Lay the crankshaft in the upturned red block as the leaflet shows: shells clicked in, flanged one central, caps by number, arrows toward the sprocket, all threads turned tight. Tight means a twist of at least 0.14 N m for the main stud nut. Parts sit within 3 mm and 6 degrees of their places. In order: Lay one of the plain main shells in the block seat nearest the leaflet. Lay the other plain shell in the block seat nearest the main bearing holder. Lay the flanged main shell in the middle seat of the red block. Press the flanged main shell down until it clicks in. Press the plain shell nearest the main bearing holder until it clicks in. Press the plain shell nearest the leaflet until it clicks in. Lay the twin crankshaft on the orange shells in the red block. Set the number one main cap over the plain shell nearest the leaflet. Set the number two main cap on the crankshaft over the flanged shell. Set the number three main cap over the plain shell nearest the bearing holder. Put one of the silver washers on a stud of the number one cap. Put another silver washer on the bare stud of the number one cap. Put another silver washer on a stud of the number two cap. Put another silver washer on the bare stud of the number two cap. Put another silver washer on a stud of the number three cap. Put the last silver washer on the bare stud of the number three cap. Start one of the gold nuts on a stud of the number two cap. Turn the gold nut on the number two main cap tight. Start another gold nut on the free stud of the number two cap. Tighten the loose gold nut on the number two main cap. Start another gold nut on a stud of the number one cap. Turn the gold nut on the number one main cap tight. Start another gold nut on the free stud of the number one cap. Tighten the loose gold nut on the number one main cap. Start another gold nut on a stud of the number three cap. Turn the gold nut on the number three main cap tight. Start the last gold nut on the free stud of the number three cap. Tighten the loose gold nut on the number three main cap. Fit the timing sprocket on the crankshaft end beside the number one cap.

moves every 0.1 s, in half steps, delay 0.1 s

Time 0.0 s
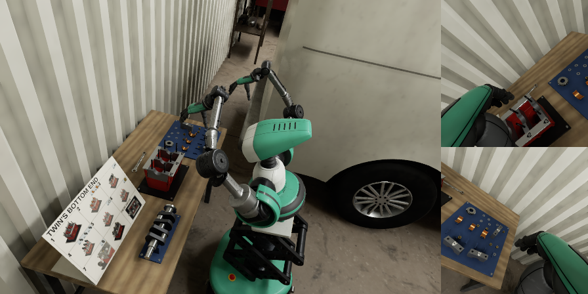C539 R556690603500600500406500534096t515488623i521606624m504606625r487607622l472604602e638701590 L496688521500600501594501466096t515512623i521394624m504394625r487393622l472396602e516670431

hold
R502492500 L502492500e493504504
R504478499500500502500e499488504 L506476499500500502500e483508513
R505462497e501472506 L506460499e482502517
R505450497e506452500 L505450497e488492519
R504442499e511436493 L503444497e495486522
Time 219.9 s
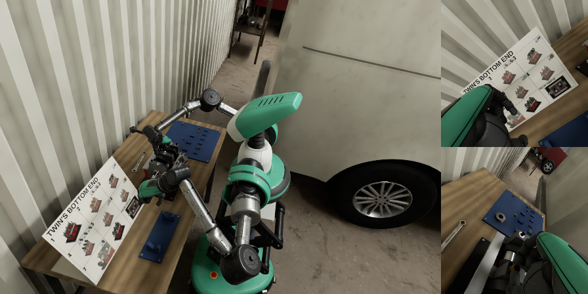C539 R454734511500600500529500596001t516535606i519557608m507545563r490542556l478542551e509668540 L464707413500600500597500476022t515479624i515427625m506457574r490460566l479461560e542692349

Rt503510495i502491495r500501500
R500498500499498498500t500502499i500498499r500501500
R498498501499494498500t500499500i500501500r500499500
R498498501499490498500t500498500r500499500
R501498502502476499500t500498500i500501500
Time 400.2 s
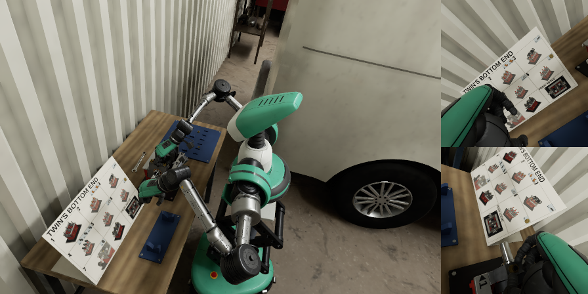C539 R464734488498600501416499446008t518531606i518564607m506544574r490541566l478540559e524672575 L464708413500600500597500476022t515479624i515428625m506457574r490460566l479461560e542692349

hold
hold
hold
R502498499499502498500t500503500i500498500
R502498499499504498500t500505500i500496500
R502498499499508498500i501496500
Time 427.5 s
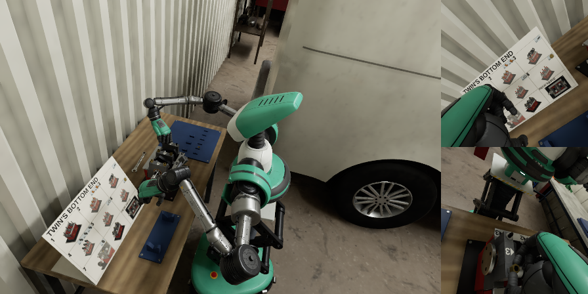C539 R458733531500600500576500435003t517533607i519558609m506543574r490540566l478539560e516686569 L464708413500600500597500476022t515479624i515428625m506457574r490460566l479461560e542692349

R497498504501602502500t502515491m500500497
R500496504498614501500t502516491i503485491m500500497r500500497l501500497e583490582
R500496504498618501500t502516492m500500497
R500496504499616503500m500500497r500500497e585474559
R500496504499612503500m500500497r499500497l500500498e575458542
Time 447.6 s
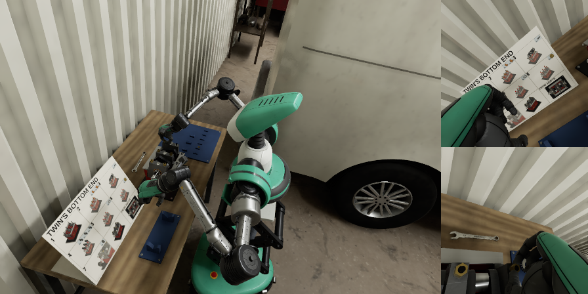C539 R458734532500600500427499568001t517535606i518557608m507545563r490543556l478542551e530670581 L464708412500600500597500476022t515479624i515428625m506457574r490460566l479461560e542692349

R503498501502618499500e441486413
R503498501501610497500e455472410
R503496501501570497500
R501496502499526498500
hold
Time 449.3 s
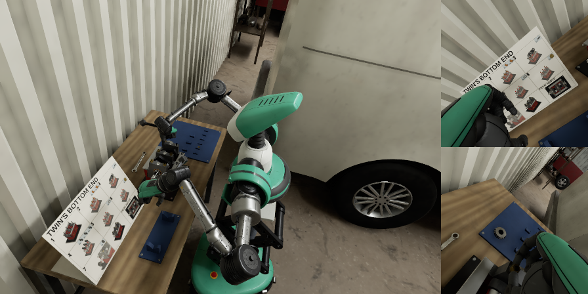C539 R459734531500600500511500599003t517533606i519557608m507545563r490543556l478542551e517665561 L464708412500600500597500476022t515479624i515428625m506457574r490460566l479461560e542692349

R500490504500410500500i499506500e544480552
R499490503499392498500t500499500m500500501e560482567
R500494500499384498500t501502500i500503500m500499505r500499502l500500503e568502578
R500498500499382498500t500502500i500501500m500498507r500498506l501498505
R497500499500382500500t500501500m500498508r500498504l500499503e573528576
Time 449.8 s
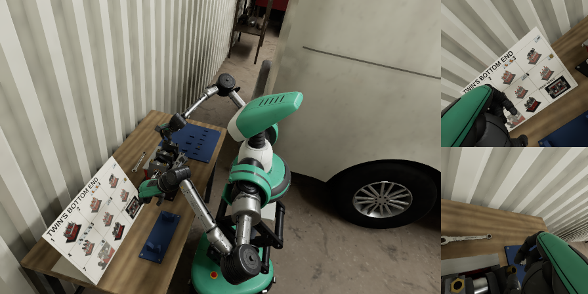C539 R458732532500600501431500573010t517529606i518563608m507544564r490543556l478542552e530662576 L464708413500600500597500476022t515479624i515428625m506457574r490460566l479461560e542692349

R497500499498386501500m499500506r500498506l501498505
R499498498498394501500m499501504r500499505
R502500499498404501500r500499505e541532536
R499498498498412501500m500500502r500500502l500500502
R497498499498414501500r500500501
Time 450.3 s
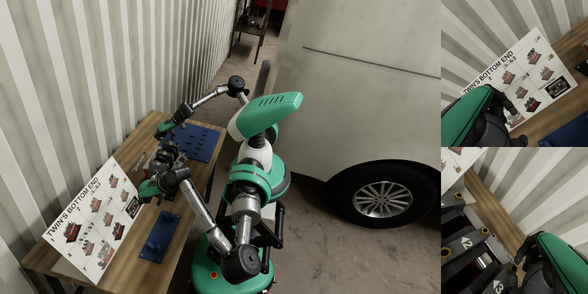C539 R458732532500600502402501480008t517530606i518564608m506543573r490540565l479539558e546671592 L464707413500600500597500476022t515479624i515428625m506457574r490460566l479461560e542692349

R497500499497414499500
R497500499497414499500
R498500496497408499500
R498500496497400499500
R500500496497392499500
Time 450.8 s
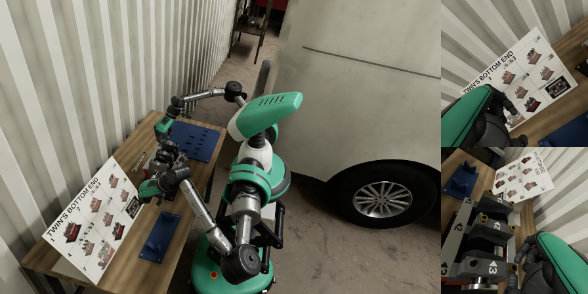C539 R458732532499600502448501414008t517530606i518564608m506543574r490540566l478539560e542681593 L464707413500600500597500476022t515479624i515428625m506457574r490460566l479461560e542692349

R500500496499386498500e416518440
R500502496499382498500
R502504495499382498500e415510414
R505508496501382497500
R503506496504388498500e438500410
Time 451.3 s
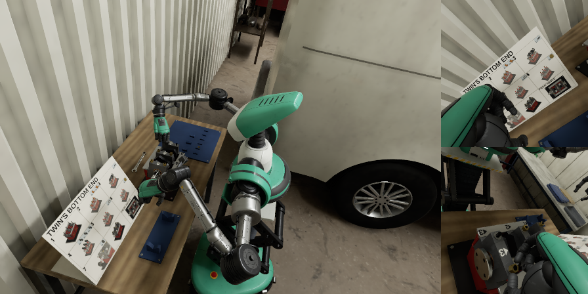C539 R458733531498600499550500413008t517530606i518564608m506543574r490540566l478539560e521687577 L464708413500600500597500476022t515479624i515428625m506457574r490460566l479461560e542692349

R503502496503426496500
R502500499501472497500
hold
R501500502
R500500500502504499500
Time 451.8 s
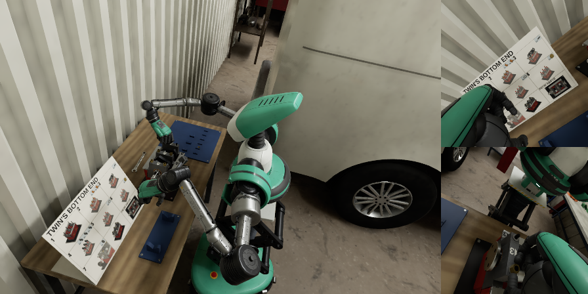C539 R458734531500600499588500453008t517530606i518564608m506543574r490540566l478539560e513687564 L464707413500600500597500476022t515479624i515428625m506457574r490460566l479461560e542692349

R499498498503524501500
R500498500503550501500e522496536
R501500502500580500500
R499500503498598501500e556500577
R499498503498572501500
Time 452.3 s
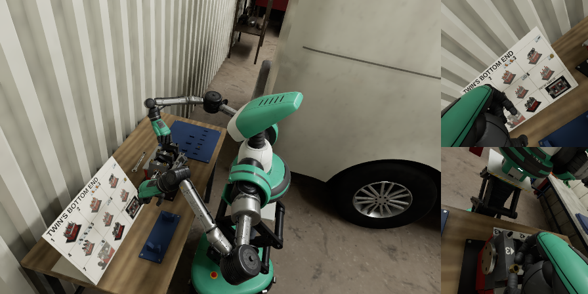C539 R458734531500600501573501431008t517530606i518564608m506543574r490540566l478539560e517687571 L464708412500600500597500476022t515479624i515428625m506457574r490460566l479461560e542692349

hold
R499498498498506501500
hold
Rt500502500i500497500
Rt500505500i500495500
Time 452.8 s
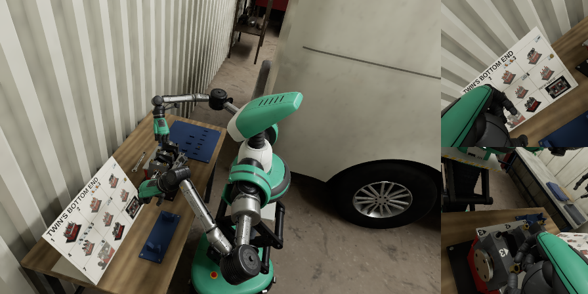C539 R458734531500600500539500408008t517530606i518564608m506543574r490540566l478539560e523687579 L464708412500600500597500476022t515479624i515428625m506457574r490460566l479461560e542692349

R500500500498504501500i500494500
R499500498498508501500i501494499
R500500500500512500500t500497500i501494499
R500500500500516500500t501503498i501495497m500501499r500500499l501500499
R500500500500524500500t501510494i502490493m500500497r500500497l501500497
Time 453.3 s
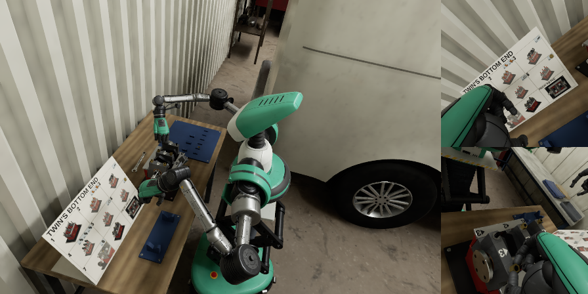C539 R458734531499600499533500406002t517533607i518558609m506543574r490540566l478539560e524687580 L464707413500600500597500476022t515479624i515428625m506457574r490460566l479461560e542692349

R499500503500558500500t502517491i503486490e542490538
R500500504501594502500m500500497r500500497
R500498504501608502500t502517491i503484491m500500497r500500497l500500498e579478555
R502498504498608501500m500500497l500500498e570466540
R502498504498600501500m500500497r500500497l501501498
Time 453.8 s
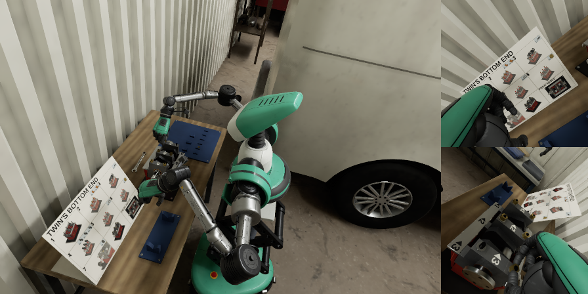C539 R457734531499600501481501402001t518534606i519558608m506543571r490540562l479539557e537684590 L464708413500600500597500476022t515479624i515428625m506457574r490460566l479461560e542692349

R504500503499590503500m500500497r500500497l501501498e544456513
R503500501501582502500
R504500500500580500500m500500497r500501497l500500498
R504500500500580500500e497486495
R504500498502582499500e480512494
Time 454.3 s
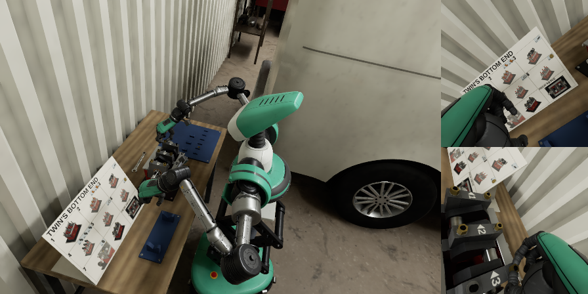C539 R457734532499600501412499452001t518534607i519557608m506543566r491540559l479540553e547673593 L464707413500600500597500476022t515479624i515428625m506457574r490460566l479461560e542692349

R504500498502594499500m500501498r499501499l500501499
R504500498500606500500
R503500496503612501500e426468438
R503500496502616499500m500501499r500502499l500501499
R501500497502618499500e419476412
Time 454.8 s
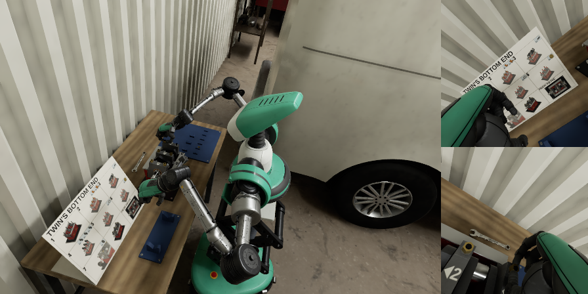C539 R458734532499600500412499547002t518534607i519557608m506544563r490542556l479541552e535671585 L464707413500600500597500476022t515479624i515428625m506457574r490460566l479461560e542692349

R501500497502618499500
R501500497502618499500e436490411
R501500497501616497500e449478407
R499498498501580497500e469478430
R499498498502532499500
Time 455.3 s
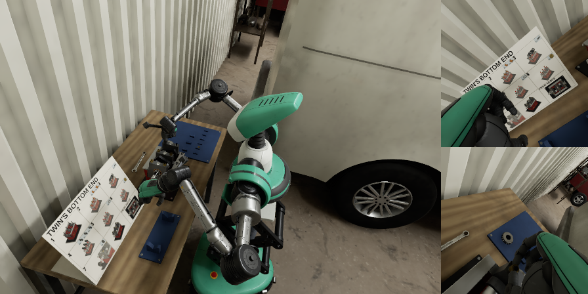C539 R459734532500600500502500600002t517534607i519557608m506545562r490543556l478542551e518666563 L464708413500600500597500476022t515479624i515428625m506457574r490460566l479461560e542692349

hold
hold
R500498500499498498500t503515491i502486491
R498498501497496499500t501506497i501494497
R498498501498492501500t500499500i501500500
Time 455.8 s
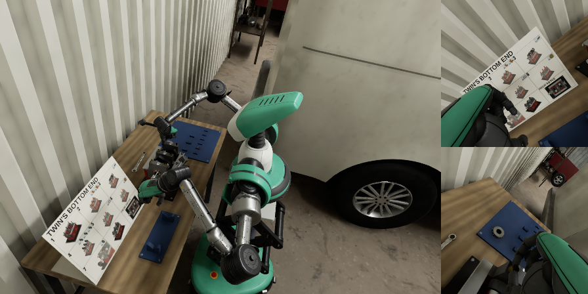C539 R459734531500600501515499599002t517534607i519557609m506545562r490543556l478542551e517665560 L464708413500600500597500476022t515479624i515428625m506457574r490460566l479461560e542692349

R500498500500488500500i500501500
R500498500500484500500t500498500i500502500
R498498501500474500500t500497500i499503499
R498494501500438500500t500496500i500504500
R499492503499402498500t500497500e550480558
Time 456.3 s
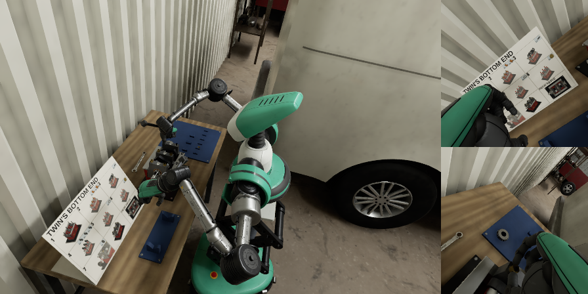C539 R459734531500600500504500600005t517532607i519559609m506545562r490543556l478542551e518664562 L464708413500600500597500476022t515479624i515428625m506457574r490460566l479461560e542692349

R502494504500386500500t500500499i499503500m500499505r500499502l500499501e563486572
R501496502500384500500m500499506r500498506l501498505
R500498500500382500500m500500506r500498504l500498504e574518582
R498500501500384500500t500501500i499500499m500500506r500497504l501498506
R498500501500390500500m500500505r500498504l500499504e566536564
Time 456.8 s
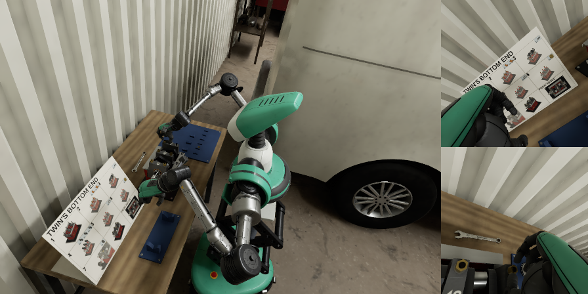C539 R458732532500600501415500553009t517530606i518564608m506544568r490541560l479540555e535663581 L464707413500600500597500476022t515479624i515428625m506457574r490460566l479461560e542692349

R498500501498398501500m500499504l501500504
R499500498497406499500m500500502l500500502
R497500499497412499500m500500502r500500502
R496500500498416501500m500500501r500501501
R497502499498414501500r500501501e490560511 Le500498500
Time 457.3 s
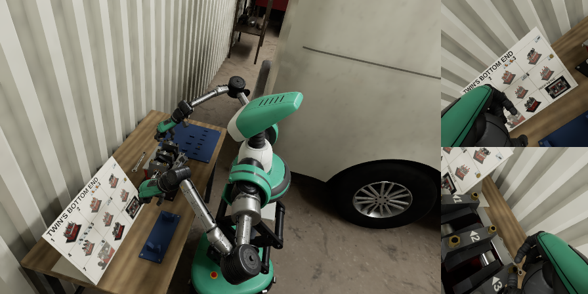C539 R458732532500600502405501470008t517531606i518564608m506544573r490539564l479539559e546673593 L464707413500600500597500476022t515479624i515428625m506457574r490460566l479461560e542692349

R499504498497412499500r500501501e470582503
R500506500498408496500e455578488
R500508500498396496500
R500508496497400499500
R500506496497440499500
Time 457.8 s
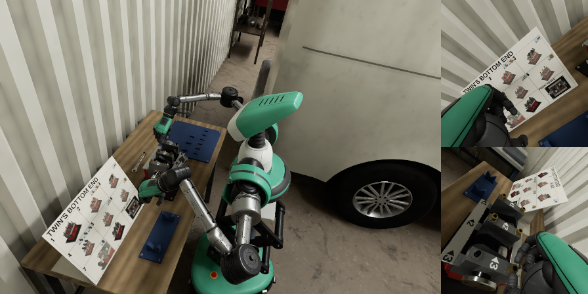C539 R457733532499600502470501405008t517531606i518564608m506544574r490540566l478539559e537690591 L464707413499600500597500476022t515479624i515428625m506457574r490460566l479461560e542692349

hold
R502498499
hold
hold
R500500500500502500500t500501500i500499500
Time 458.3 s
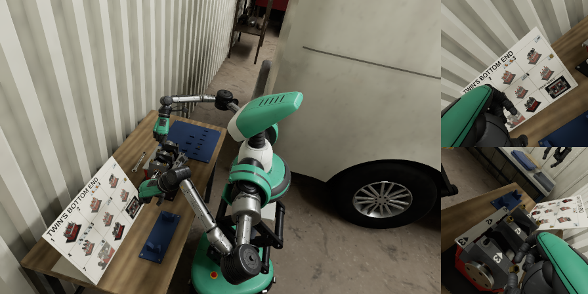C539 R458734531499600500496500400008t517531606i518564608m506544574r490540566l478539559e532692587 L464707413500600500597500476022t515479624i515428625m506457574r490460566l479461560e542692349

R501500502499504498500t500505500i501495500
R501498502499508498500
R501498502500514500500i501495500
R500500500500528500500t500497500i500495500
R500500500500542500500t500501498i500496498
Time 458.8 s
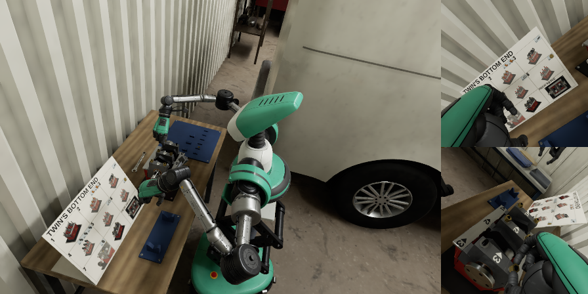C539 R457734532500600500489500401003t517534607i519560608m506544574r490540566l478539559e533692588 L464707413500600500597500476022t515479624i515428625m506457574r490460566l479461560e542692349

R500500500500552500500t502512493i502489493m500500498r500500498l500500498e538484524
R501500502501560502500t503522487i504483487m500500497r500500497l501500497
R502498504501564502500t504523485i505480485m500500497
R503498501498564501500t503523485i505478484m500500497r500500497l501501497
R503498501500564500500t503524485m500500497r500500497
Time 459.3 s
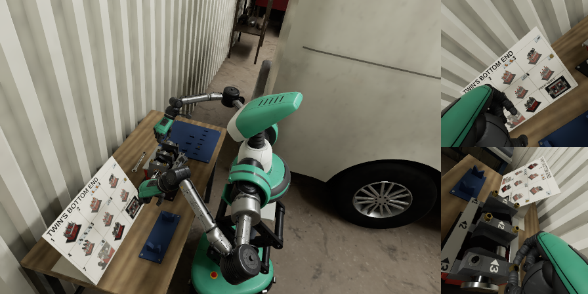C539 R457734532499600501443500418002t518534606i518558607m506544571r490540563l479539557e542688594 L464708413500600500597500476022t515479624i515428625m506457574r490460566l479461560e542692349

R503498501500564500500m500500497l500500498
R503498501500564500500m500500497r500500497l500500498e512476503
R502498499500566500500
R502500499502566499500m500500497r500501497l500501498
R502500499502564499500
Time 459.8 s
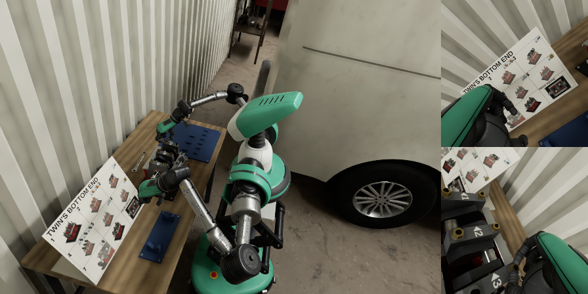C539 R457734533499600500406499466001t518535607i519558608m506544567r491540559l479540554e546683595 L464707413500600500597500476022t515479624i515428625m506457574r490460566l479461560e542692349

R502500499502564499500m500500497l500501498
R502500499500566500500m500501498r499501499e468480480
R502500499500566500500
R502500499502562499500
R502498499502548499500i505477482m500501499r500501499l500501499
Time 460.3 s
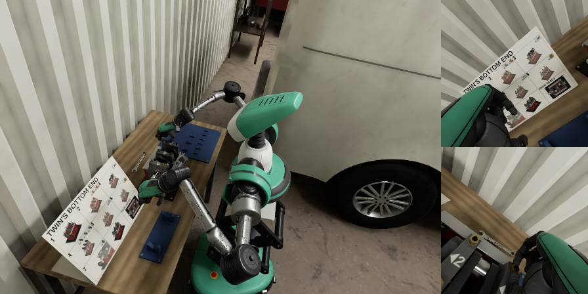C539 R458734532498600500403498526001t516535607i519558608m506545563r490542557l478541551e539680591 L464708413500600500597500476022t515479624i515428625m506457574r490460566l479461560e542692349

R502500499501532497500
R500500500501524497500
R502500499502522499500
R502500499502522499500
R500500500499522498500
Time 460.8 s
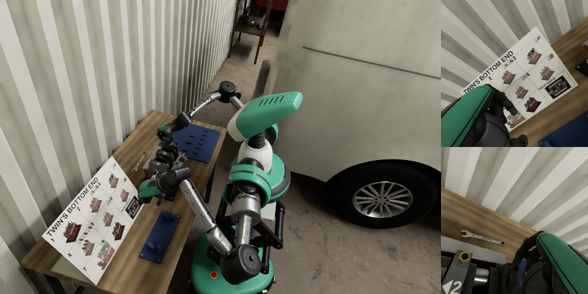C539 R458734532498600501416498555002t515535607i519558609m506545562r490542556l478542550e533678586 L464707413500600500597500476022t515479624i515428625m506457574r490460566l479461560e542692349

R500500500499522498500e483492484
R502500499500522500500
R503500501500522500500
R502500499500522500500
R502500499502522499500
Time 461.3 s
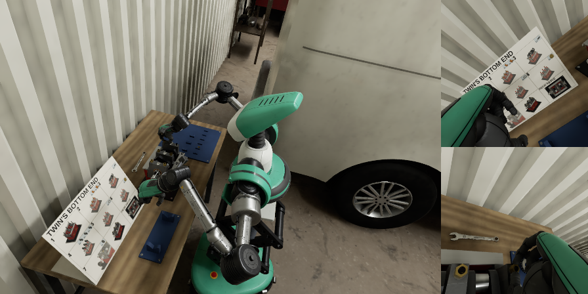C539 R458734532499600500429499570002t514535607i519558609m506545562r490542556l478542550e529677582 L464708413500600500597500476022t515479624i515428625m506457574r490460566l479461560e542692349

R502500499502520499500
R503500501500514500500t509524483r500501500
hold
hold
R500500500
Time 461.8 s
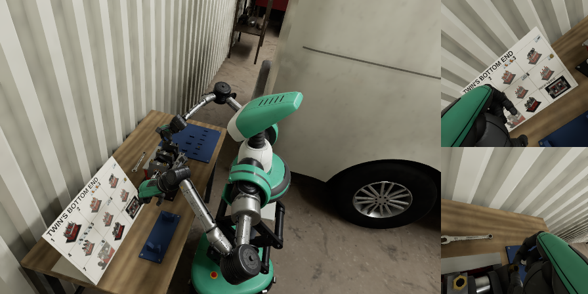C539 R459734532499600501439499580002t514535607i519558609m506545562r490543556l478542550e526677580 L464708413500600500597500476022t515479624i515428625m506457574r490460566l479461560e542692349

R499500498500504500500
R499500498499518498500
R497500499499530498500
R497500499500524500500
hold
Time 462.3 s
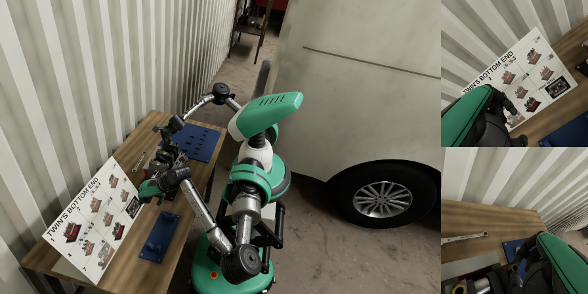C539 R459734532500600500451500587002t514535607i519558608m506545562r490543556l478542550e524677578 L464707413499600500597500476022t515479624i515428625m506457574r490460566l479461560e542692349

hold
R498500501
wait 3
Rt508521487i505480486
R495500498t504509495i502491495
Rt500499500i501500500
Ri500501500
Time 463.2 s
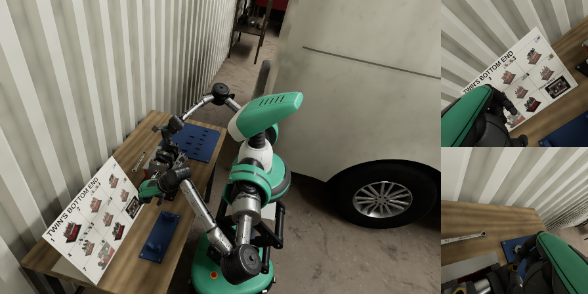C539 R459734532500600500453499588002t515534607i518558608m506545562r490543556l478542550e523678577 L464707413499600500597500476022t515479624i515428625m506457574r490460566l479461560e542692349

Rt500498500i499502500
Rt500497500i499503500
R497498499t501495500i500505500
Ri500504500
Rt501498500i500503500m500500501r500500501l500500501
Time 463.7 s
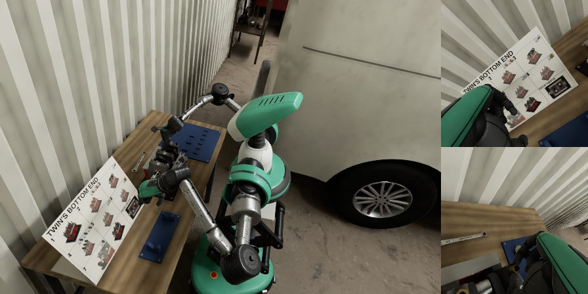C539 R458734532499600500453499588008t514530607i518561608m506545562r490543556l478542550e523678577 L464708412500600500597500476022t515479624i515428625m506457574r490460566l479461560e542692349

Rt502501500m500499505r500498503l500498503
Rm500499506l501497504
Rt502502499i499499499m500500506r500498506l500499504
Rm500500506r500499505l500499503
Rm500499505l500500502
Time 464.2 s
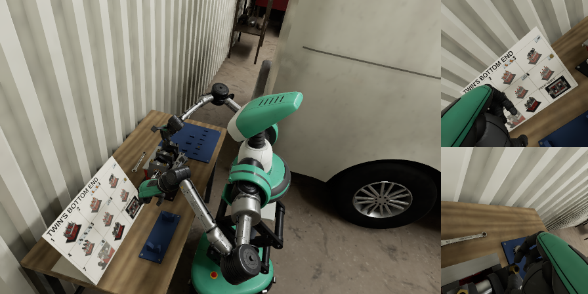C539 R458734532500600500453499588010t516529607i518564608m506544567r490541559l478539554e523678577 L464707413500600500597500476022t515479624i515428625m506457574r490460566l479461560e542692349

R503498501m500500502r500500502l501500502
Rm500500502r500500502
Rm500500502r500500502l500500502
Rr500500502l500500502
hold
hold
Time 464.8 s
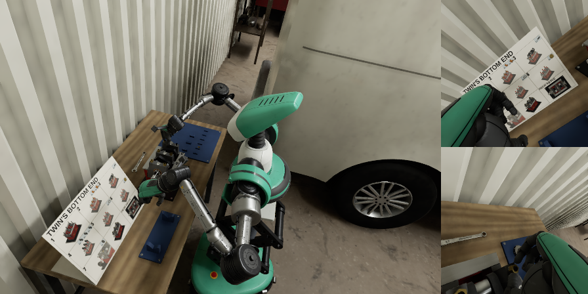C539 R459734532499600500453499588008t517531606i518563608m506544574r490540565l478539558e523677577 L464707413500600500597500476022t515479624i515428625m506457574r490460566l479461560e542692349

R500498500500486500500l501500501
R500496500499468498500
R498492501499434498500
R498492501499400498500e567502561
R498494501500386500500e576512563
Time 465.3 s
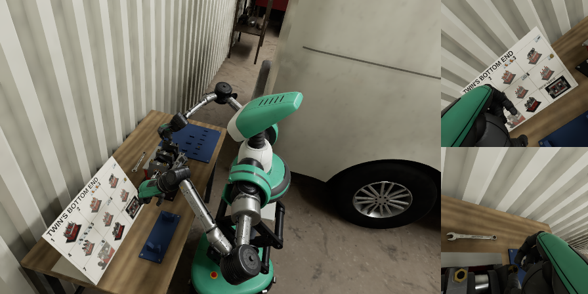C539 R458733532501600500431500572008t517531606i518563608m506544574r490540566l479539559e528678582 L464708412500600500597500476022t515479624i515428625m506457574r490460566l479461560e542692349

R500496500498384501500
R498498501498390501500
R498502501498398501500e544520528
R497504499498402501500
R497506499498404501500
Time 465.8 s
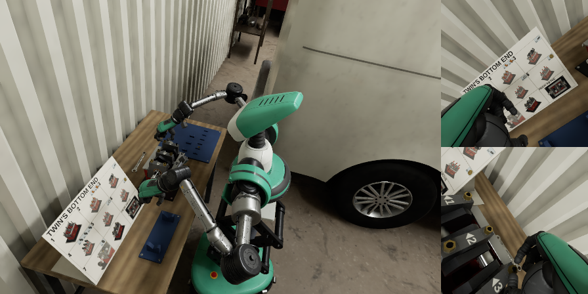C539 R458732532501600502405501469008t517531606i518563608m506544574r490540566l479539560e544683594 L464707413500600500597500476022t515479624i515428625m506457574r490460566l479461560e542692349

R497508499496414502500
R497504499496448502500
R499502498
hold
hold
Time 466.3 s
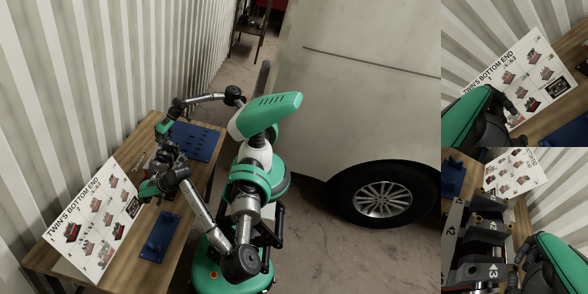C539 R457734532499600501432500427008t517531606i518563608m506544574r490540566l479539560e544688595 L464708413500600500597500476022t515479624i515428625m506457574r490460566l479461560e542692349

hold
hold
R501502502499502498500t501505500i501495500
R503502501496506497500
R503500501497510499500i501495500
R502500499500512500500t500497500i500495500
